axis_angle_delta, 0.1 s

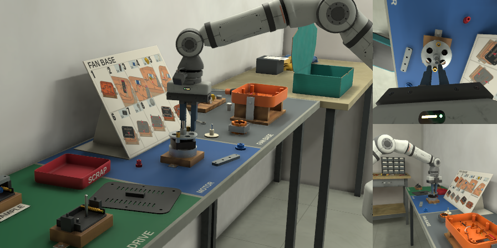R 571 417 89, 0 0 -100, 88 48 -1, 15. Camera -414 1533 498, 64 -72 -26, -74 -67 2

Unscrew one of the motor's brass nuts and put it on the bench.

position: 0.0 0.0 0.0; rotation: 0.00 0.00 -1.00 25.2
